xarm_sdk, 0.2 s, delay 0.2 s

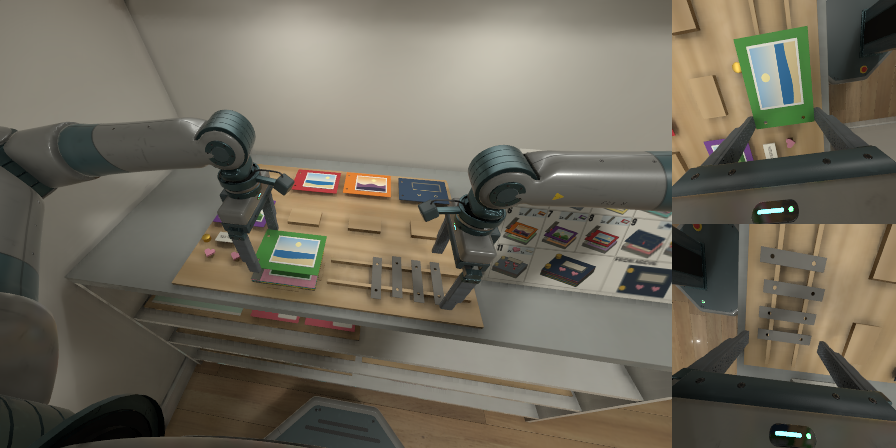R 452 -174 58, 1 0 -100, 100 0 1, 128. L 456 227 80, 0 0 -100, -100 1 0, 109. Base. Head 9 47. Camera 134 12 528, 67 10 -73, 15 -99 0
right.set_servo_cartesian([451.6, -174.0, 58.3, 179.7, 0.2, 90.2])
right.set_gripper_position(850)
left.set_servo_cartesian([455.7, 226.8, 79.9, -179.8, -0.1, -90.4])
left.set_gripper_position(726)
base.move(0.0, 0.0, 0.0)
head.move(8.6, 46.9)

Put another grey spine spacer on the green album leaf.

right.set_servo_cartesian([452.3, -172.7, 31.3, 179.8, 0.0, 90.2])
left.set_servo_cartesian([451.3, 236.6, 61.5, -179.8, -0.6, -90.9])
left.set_gripper_position(667)
